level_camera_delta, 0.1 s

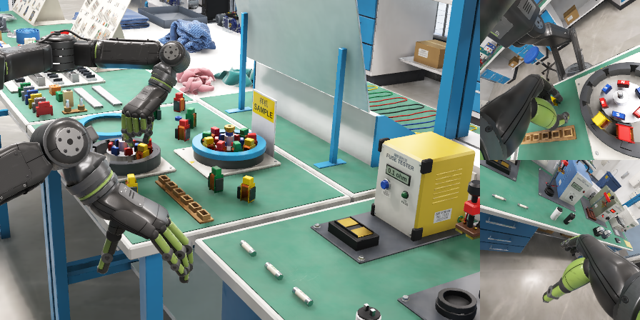R -122 541 902, 0 100 1, 100 0 3, 96, tips 15 -12 123, 21 106 124, 4 106 125, -13 107 122, -28 104 102. L -228 626 1633, 1 100 -1, 72 0 69, 14, tips 15 -26 124, 15 -68 126, 7 -43 70, -10 -42 63, -22 -40 56. Base. Camera 733, 1 38 93, 100 -3 0

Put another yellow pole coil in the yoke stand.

L499503464500519500499t500500500i500500500m499500502r500500501l501500502
